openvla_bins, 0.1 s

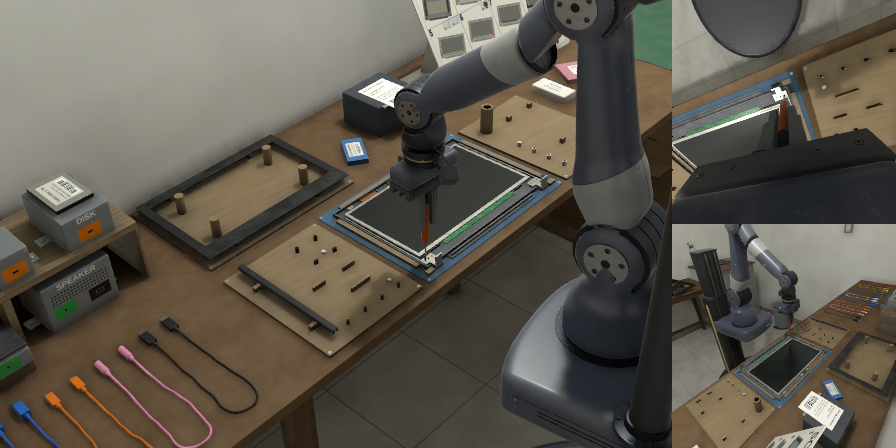R 149 -9 1507, 7 79 60, -76 43 -48, 13. Camera 1816, -7 -79 -60

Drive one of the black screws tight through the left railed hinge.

128 129 129 128 128 128 0
